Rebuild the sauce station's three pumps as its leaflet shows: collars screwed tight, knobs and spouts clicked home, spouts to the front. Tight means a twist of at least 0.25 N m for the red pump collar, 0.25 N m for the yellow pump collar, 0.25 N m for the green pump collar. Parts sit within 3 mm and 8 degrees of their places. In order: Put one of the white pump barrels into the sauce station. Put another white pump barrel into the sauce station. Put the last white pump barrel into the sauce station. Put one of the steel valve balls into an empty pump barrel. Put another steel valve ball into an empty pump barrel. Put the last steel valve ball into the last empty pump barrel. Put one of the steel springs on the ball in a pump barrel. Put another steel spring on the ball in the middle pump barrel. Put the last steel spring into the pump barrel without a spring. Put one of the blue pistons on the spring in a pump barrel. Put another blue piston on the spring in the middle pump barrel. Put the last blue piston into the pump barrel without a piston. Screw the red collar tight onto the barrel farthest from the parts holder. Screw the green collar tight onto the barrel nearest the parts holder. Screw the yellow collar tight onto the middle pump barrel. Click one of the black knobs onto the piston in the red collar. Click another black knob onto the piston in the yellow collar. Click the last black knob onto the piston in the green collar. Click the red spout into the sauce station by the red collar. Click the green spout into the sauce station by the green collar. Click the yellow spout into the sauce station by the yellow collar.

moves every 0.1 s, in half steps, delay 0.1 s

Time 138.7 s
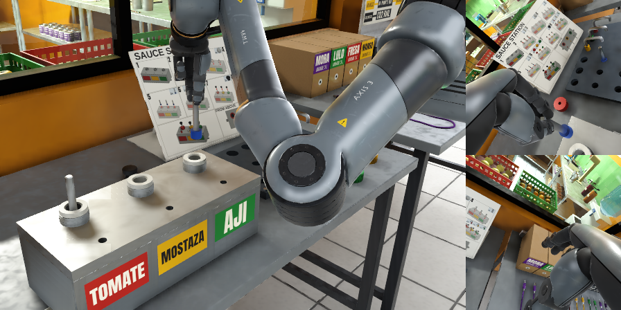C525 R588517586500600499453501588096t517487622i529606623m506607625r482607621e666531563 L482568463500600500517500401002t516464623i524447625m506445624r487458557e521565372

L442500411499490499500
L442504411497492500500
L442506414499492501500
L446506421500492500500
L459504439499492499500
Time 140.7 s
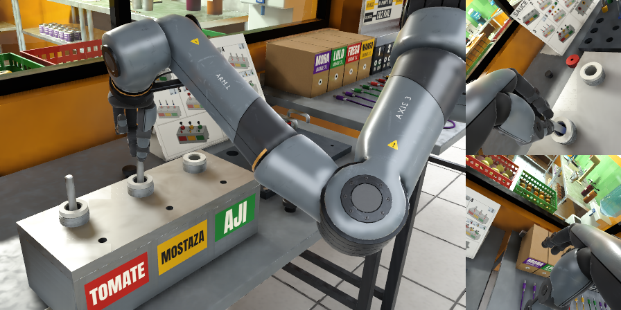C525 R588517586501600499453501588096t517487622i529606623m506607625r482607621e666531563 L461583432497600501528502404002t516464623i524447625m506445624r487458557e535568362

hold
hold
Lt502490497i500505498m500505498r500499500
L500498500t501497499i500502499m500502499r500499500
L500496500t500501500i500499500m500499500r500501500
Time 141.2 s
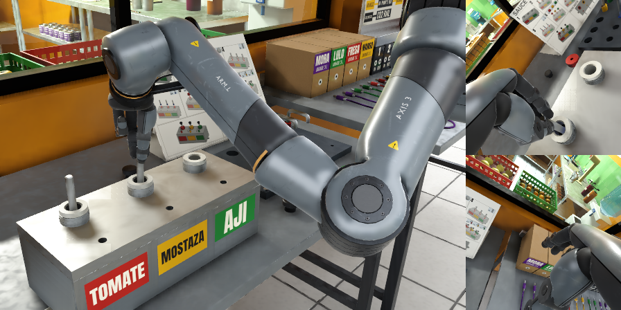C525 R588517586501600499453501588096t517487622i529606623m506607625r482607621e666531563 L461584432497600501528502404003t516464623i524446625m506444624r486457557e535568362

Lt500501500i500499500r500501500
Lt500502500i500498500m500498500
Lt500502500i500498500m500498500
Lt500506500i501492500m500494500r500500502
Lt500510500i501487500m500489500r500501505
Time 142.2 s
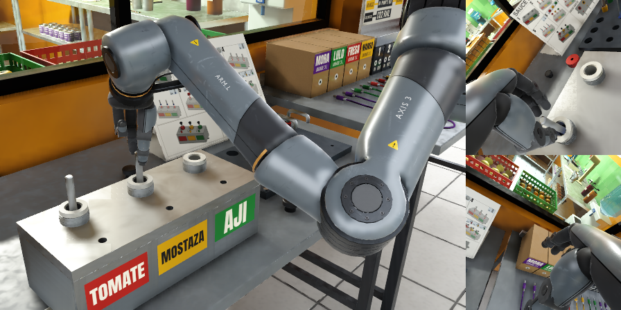C525 R588517586501600499453501588096t517487622i529606623m506607625r482607621e666531563 L461583432497600501528502404028t516476624i526431625m506431625r487460565e535568362

Lr500500501
L500496500r500500501
L500480500
L504462504
L519456524500506500500
L536460549500512500500
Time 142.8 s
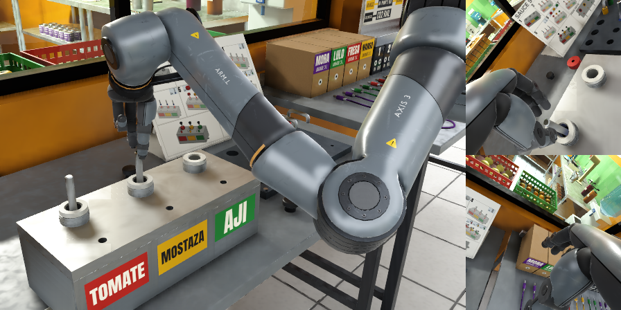C525 R588517586501600499453501588096t517487622i529606623m506607625r482607621e666531563 L461579432497600501528502404028t516476624i526431625m506431625r487460567e534567362

L550484572499516499500
L558510586499518499500
L563524590500518500500
L564528589500518500500
L563528587501518499500
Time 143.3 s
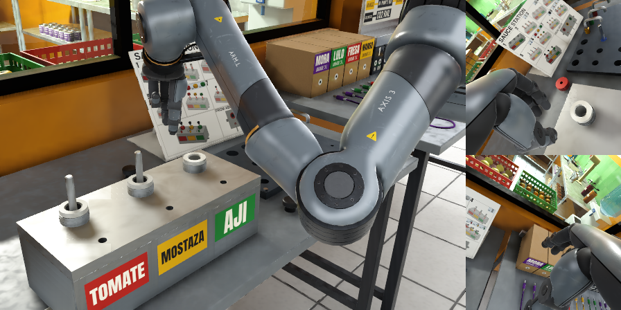C525 R588517586501600500453501588096t517487622i529606623m506607625r482607621e666531563 L475577452497600500514501401028t516476624i526431625m506431625r487460567e529567366

L561526589501518499500
L561528589500518500500e482518547
L561528589500518500500e483520551
L563526587501518499500e483518554
L563526587501518499500e482516558
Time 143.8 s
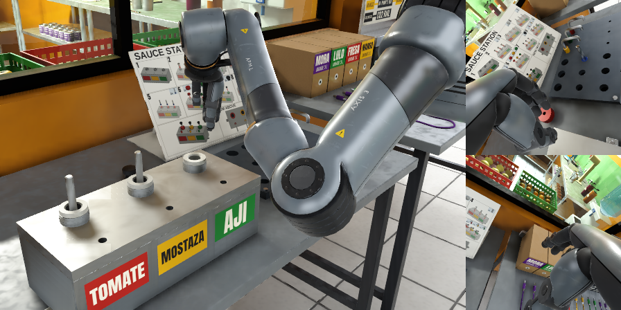C525 R588517586501600500453501588096t517487622i529606623m506607625r482607621e666530563 L492585476498600500497500400028t516476624i526431625m506431625r487460567e524571377

L563528587501518499500e485516564
L563528587500518500500e486516568
L561526589500518500500e489514571
L561526589501518499500e493512575
L563526587501518499500e498510576
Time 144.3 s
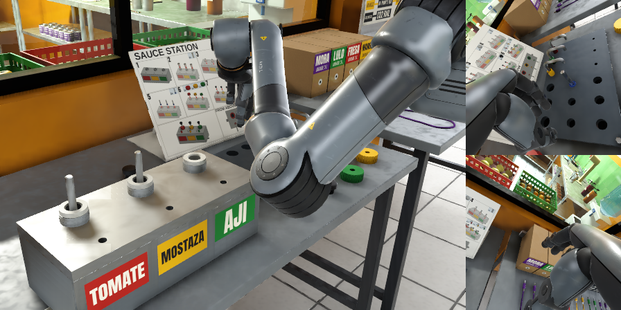C525 R588517586501600500453501588096t517487622i529606623m506607625r482607621e666531563 L509592500499600499479499402028t516476624i526431625m506431625r487460567e519575395

L561526586501518499500
L558526586501518499500
L557526582501516499500
L544520563501512499500
L530512541503508500500
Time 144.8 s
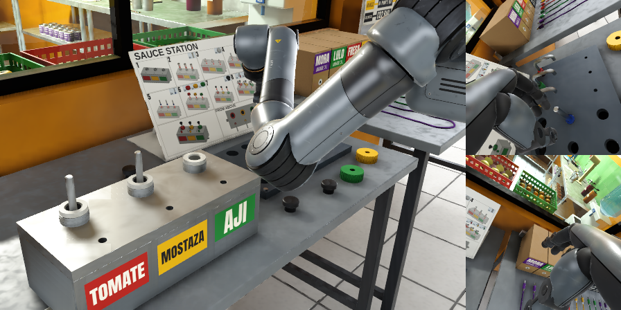C525 R588517586501600500453501588096t517487622i529606623m506607625r482607621e666531563 L524599521500600499464499407028t516476624i526431625m506431625r487460567e519576416

L514506520503504500500
hold
L499498499500500500500
hold
L500500500
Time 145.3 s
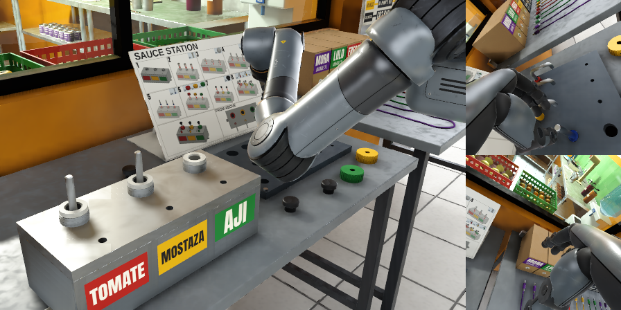C525 R588517586501600500453501588096t517487622i529606623m506607625r482607621e666531563 L530601528500600500460500409028t516476624i526431625m506431625r487460567e520576422

hold
hold
L500514500
L500530500
L500542500
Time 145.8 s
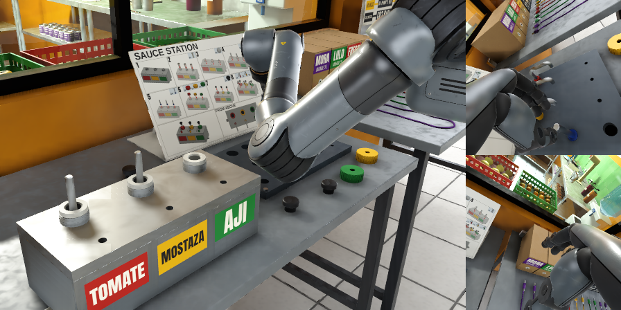C525 R588517586500600499453501588096t517487622i529606623m506607625r482607621e666531563 L530603529500600500460500409028t516476624i526431625m506431625r487460567e520576421

L500546500
L500540500
L500528500
L500514500
hold
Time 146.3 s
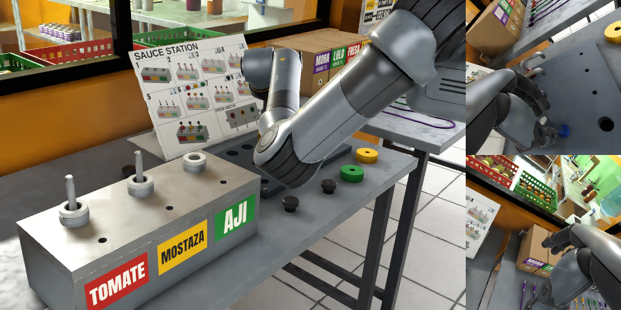C525 R588517586500600499453501588096t517487622i529606623m506607625r482607621e666531563 L530613529500600500460500409028t516476624i526431625m506431625r487460567e523578420

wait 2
Lt500494500i499506500m500505500
hold
Li499506500m500505500
Lt500495500i499506500m500505500
Lt500496500i499506500m500505500
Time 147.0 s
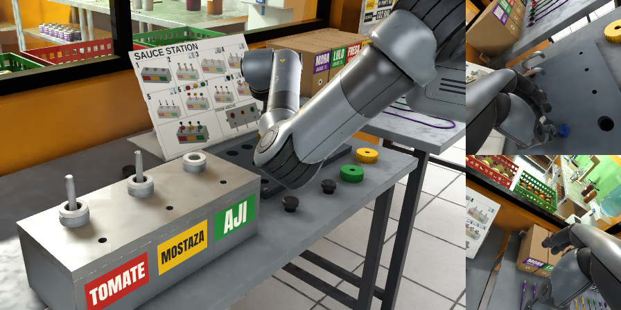C525 R588517586500600499453501588096t517487622i529606623m506607625r482607621e666531563 L530613529500600500460500408018t516470624i525436625m506436625r487460567e523578420

Lt500496500i499507500m500505500
Lt500495500i499507500m500506500
Lt500495500i499507500m500505500
Lt500497500m500506500
Lt501495498i500503498m500502498
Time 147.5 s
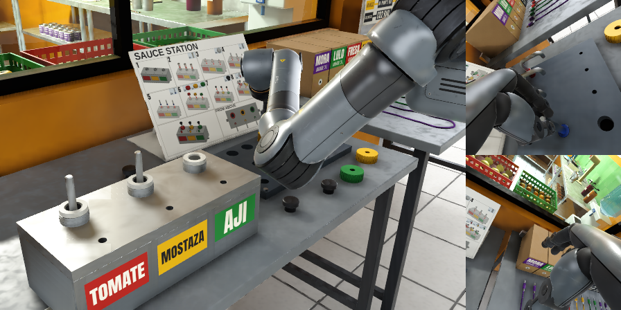C525 R588517586500600499453501588096t517487622i529606623m506607625r482607621e666531563 L530613529500600500460500408005t516465624i524445626m506443625r487460567e523578420

Lt502490496i500505497m500504497r500500497
Lt502485494i500505496m500505496
L500490500501500499500t501488496i500504498m500505497r500500497
L500472500t501492498i500503499m500504498r500500497
L499448496m500505498r500500497
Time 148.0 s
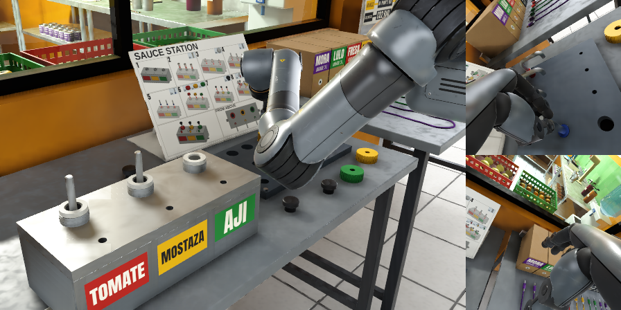C525 R588517586501600499453501588096t517487622i529606623m506607625r482607621e666531563 L530612529500600500460500408001t517463623i524447624m506443624r487460564e523578420

L493424490r500500497
L484414476t501491497i500504498r500500497
L473418456t501490497i500505498m500507497
L463426441t501489496r500499497e480488466
L457438430
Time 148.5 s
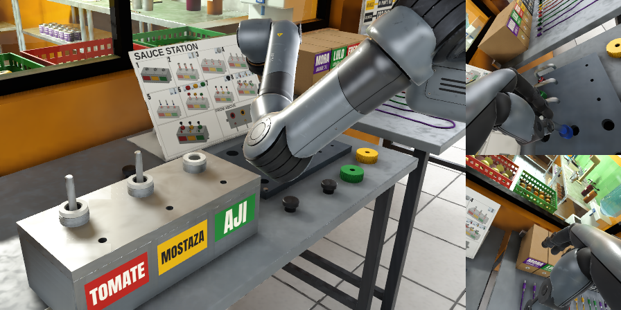C525 R588517586500600499453501588096t517487622i529606623m506607625r482607621e666531563 L526594524500600501460501408002t517463623i524447624m506443625r487459559e517574418

L454448424
L452456421i500505498r500499499
L449460418
L449462418
L447464417
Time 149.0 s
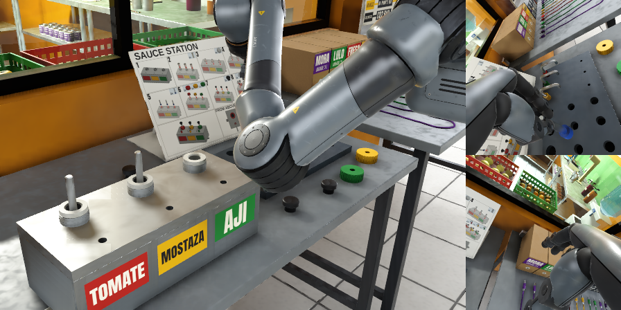C525 R588517586500600499453501588096t517487622i529606623m506607625r482607621e666531563 L514580503500600501460501408001t517463623i524447624m506443625r487458557e514571403

L447466417497500500500
L449468415e505486449
L447472414e508488452
L447478414e510488450
L444484414e511488452
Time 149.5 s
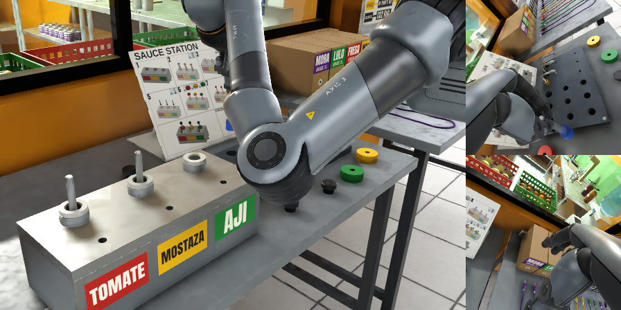C525 R588517586500600499453501588096t517487622i529606623m506607625r482607621e666531563 L500571481500600500460500408001t517463623i524447624m506443625r487458557e514567388

L444492414e514490455
L446502415t500489496m500508496r500499499e515488453
L456506428e511476449
L467504448e505472458
L481502470e501482476
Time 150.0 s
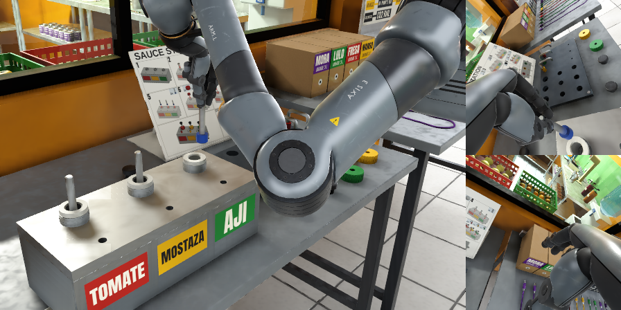C525 R588517586500600499453501588096t517487622i529606623m506607625r482607621e666531563 L486569459500600500460500408001t517463623i524447624m506443624r486457556e518564375

L491500489
L499500499
hold
hold
hold
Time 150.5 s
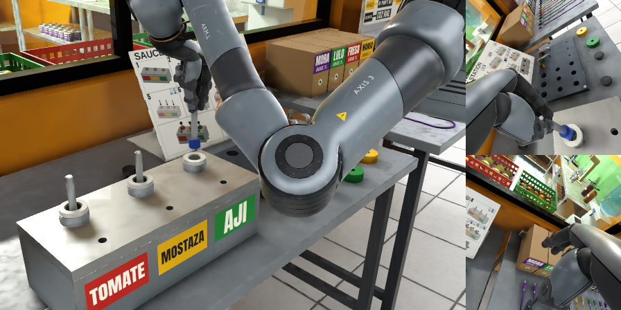C525 R588517586501600499453501588096t517487622i529606623m506607625r482607621e666531563 L483570455500600500460500408001t517463623i524448624m506443624r486457556e518561372

L500512497506500503500
L501524496511500503500
L501528496510500501500
L500524497
L501522499
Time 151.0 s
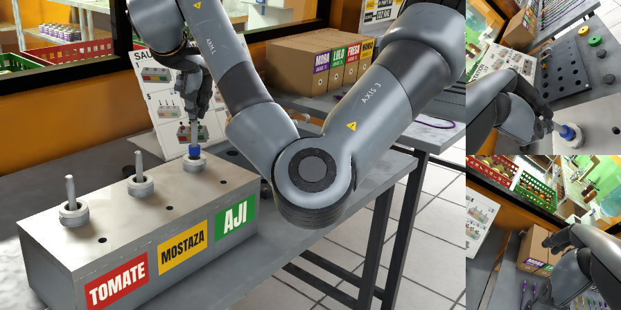C525 R588517586501600499453501588096t517487622i529606623m506607625r482607621e666531563 L483574455499600506460505409001t517463623i524448624m506443624r486457556e522564370

L500522500i500504499
L500526500
L500532500
L500530500
L500524500
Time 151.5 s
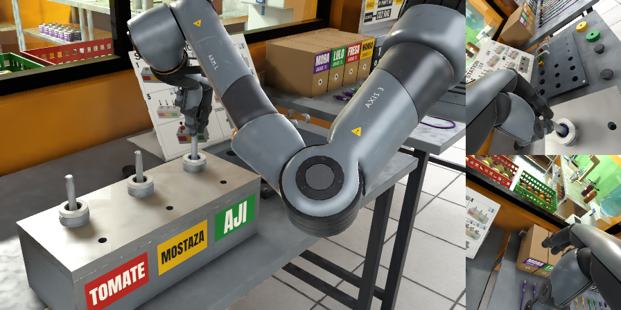C525 R588517586501600499453501588096t517487622i529606623m506607625r482607621e666531563 L484582455499600506460505408001t517463623i524447624m506443624r486457556e525567369

hold
hold
hold
Lt500494498i500502499m500504498
Lt500501500i500501500m500501500
Li500499500m500499500
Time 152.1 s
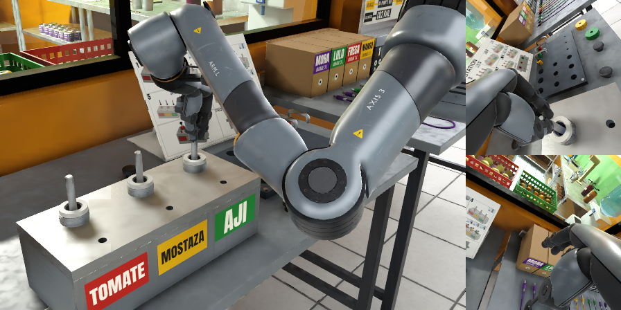C525 R588517586500600499453501588096t517487622i529606623m506607625r482607621e666531563 L483584455499600506460505408001t516463623i524448624m506443624r486457556e526567369

Lt500501500i500498500m500498500
Lt500501500i500497500m500498500
Lt500502500i500496500m500497500
Lt500509500i501487500m500491499r500502504
Lt500514500i502484500m500487499r500501505
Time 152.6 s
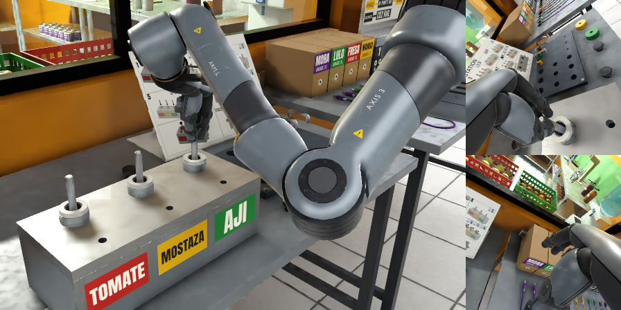C525 R588517586501600499453501588096t517487622i529606623m506607625r482607621e666531563 L483584455499600506460505408007t516466623i524445624m506440625r486457556e526567369

Lt500518500i502480500m500484500r500501505
Lt500519500i502481500m500483500r500501506
Lt500519500i502481500m500482500r500501505
Lm500487500r500501504
Lr500501502
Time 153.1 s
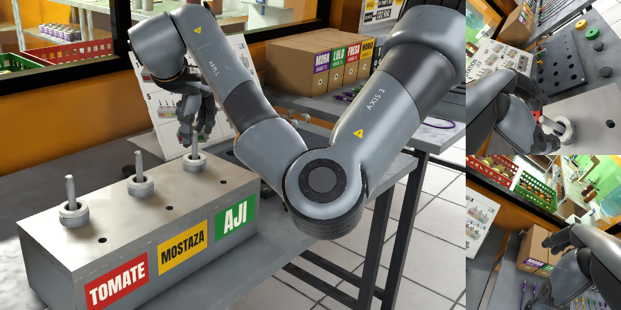C525 R588517586501600499453501588096t517487622i529606623m506607625r482607621e666531563 L483584455499600506460505408056t516489623i527418625m506417624r487459564e526567369

hold
Li500499500r500500501
hold
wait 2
L500488500
L500470500
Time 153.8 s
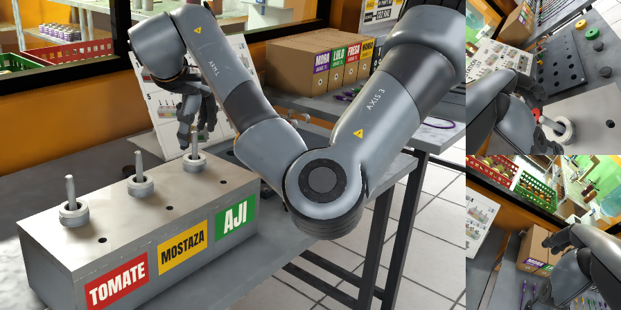C525 R588517586500600499453501588096t517487622i529606623m506607625r482607621e666531563 L483584455499600506460505408070t516497623i527410625m506410624r487460567e526567369

L493462513500490500500
L479464535501472499500
L466488560500456497500
L457524575497446497500
L457550584497440497500
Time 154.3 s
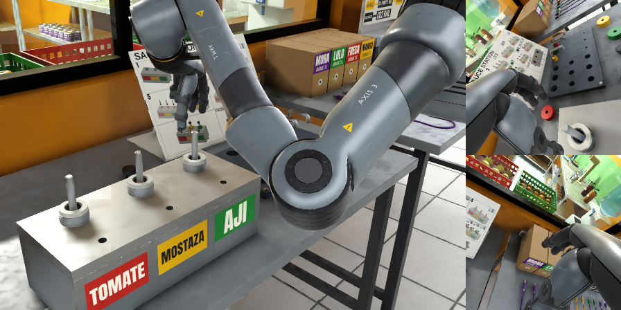C525 R588517586500600500453501588096t517487622i529606623m506607625r482607621e666531563 L479577462499600505478505403070t516497623i527410625m506410624r487460567e522566373

L464564585499438499500e502534549
L475570582500436500500
L485576581500436500500
L492580579499438499500
L496582578497438500500
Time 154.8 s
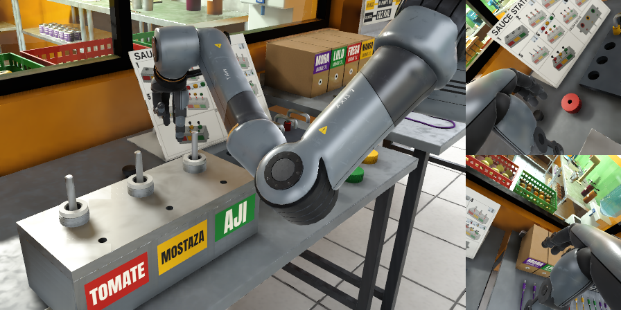C525 R588517586501600500453501588096t517487622i529606623m506607625r482607621e666531563 L471594484501600502535502406070t516497623i527410625m506410624r487460567e521574387

L499580578499440501500
L502578575499442501500
L505566561497450503500
L504548544499464504500
L503530525500480503500
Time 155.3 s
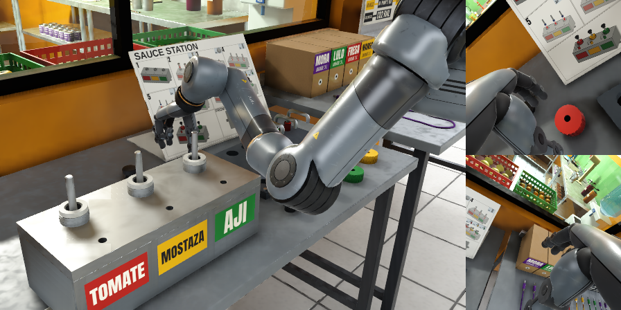C525 R588517586501600500453501588096t517487622i529606623m506607625r482607621e666531563 L470614503501600500577499437070t516497623i527410624m506410624r487460567e528583408

L501514510500492500500
hold
hold
hold
hold
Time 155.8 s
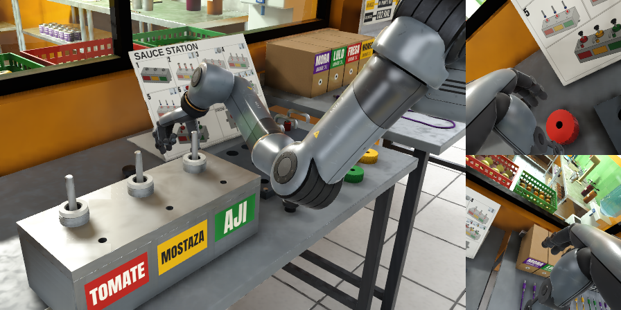C525 R588517586501600500453501588096t517487622i529606623m506607625r482607621e666531563 L471617506501600500583500444070t516497623i527410625m506410624r487460567e529584412

L500514500
L499530501500498503500
L499542501
L500546503
L501540501
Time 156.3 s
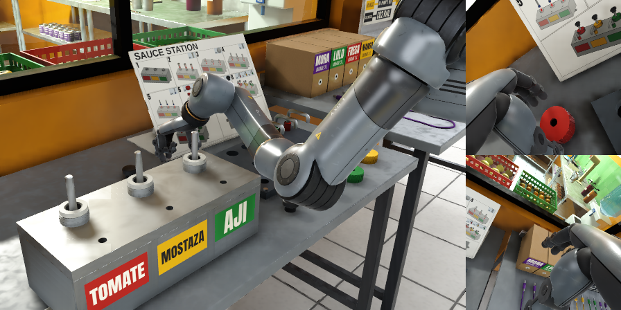C525 R588517586500600499453501588096t517487622i529606623m506607625r482607621e666531563 L470624507500600500583500445070t516497623i527410625m506410624r487460567e530585412

L500528500
L500514500
hold
L501500499
hold
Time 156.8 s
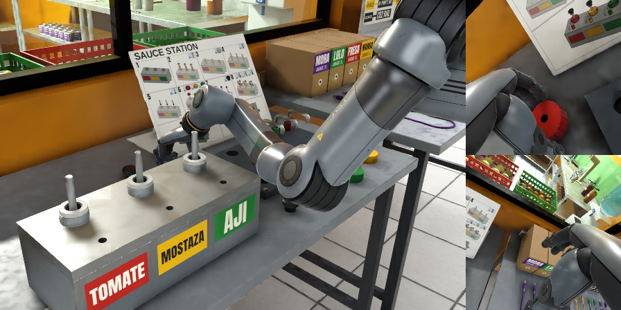C525 R588517586500600499453501588096t517487622i529606623m506607625r482607621e666531563 L471629507499600500583501445070t516497623i527410625m506410624r487460567e532585413

Lt501496500i500504500m500503500
Lt501494500i499506500m500505500
Lt500494500m500505500
Lt500494500i499506500m500505500
Lt500494500i499505500m500505500
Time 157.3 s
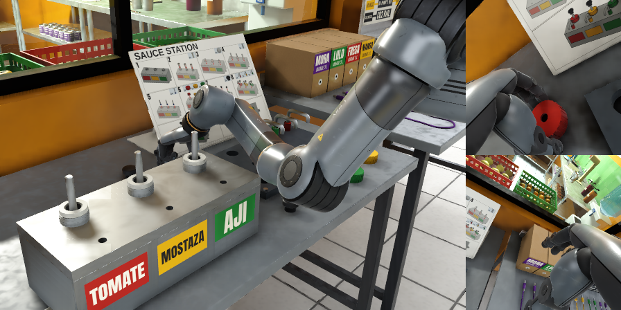C525 R588517586501600499453501588096t517487622i529606623m506607625r482607621e666531563 L471629507499600500583501445060t517491623i527416625m506415624r487460567e532585412

Li499505500m500505500
Lt500496500i500505500m500505500
Lt500501500i500500501m500505500
Lt500500501m500501500
Lt500493500i500503500m500502500r500500499
Lt501486499i500507499m500504499r500500497
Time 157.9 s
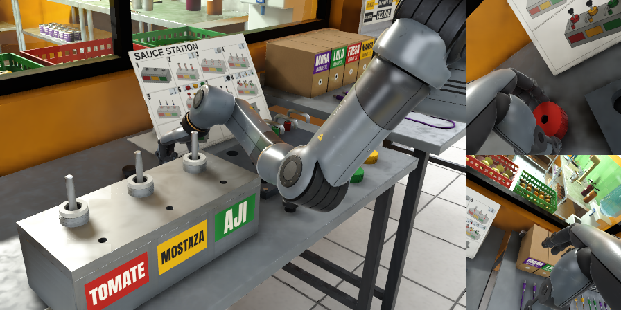C525 R588517586500600499453501588096t517487622i529606623m506607625r482607621e666531563 L471629507499600500583501445053t517489623i527420625m506421625r487460567e532585412

Lt501482498i499508499m500507499
L500498500m500507498r500500497
L499480499t501483498i499509499m500509498r500500497
L497460492r500500497
L490440470r500500497
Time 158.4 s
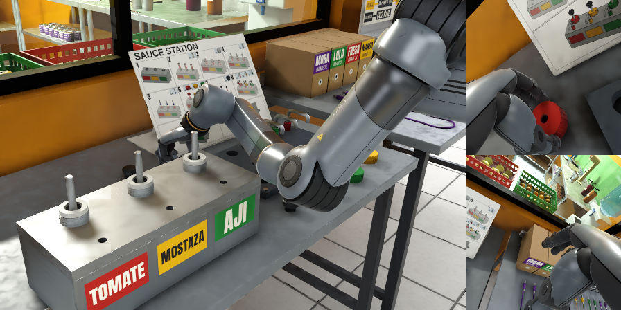C525 R588517586501600499453501588096t517487622i529606623m506607625r482607621e666531563 L471628507499600500583501445049t516486624i526421625m506421624r487460563e532585412

L483428446500498500500r500500497
L477428429
L474432421499498499500r500499497
L473436417499498499500
L471436418
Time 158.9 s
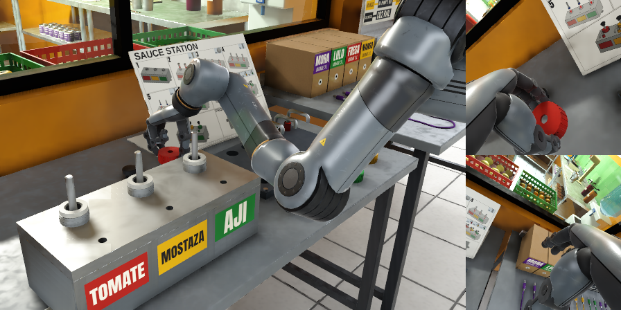C525 R588517586500600499453501588096t517487622i529606623m506607625r482607621e666531563 L466610492499600500584501446049t516486624i526421625m506421624r487459559e529584402

L473436417499498499500t502483498r500499499
L473436417
L473436417500498500500
L471438415500498500500
L471440415499498499500e490476456
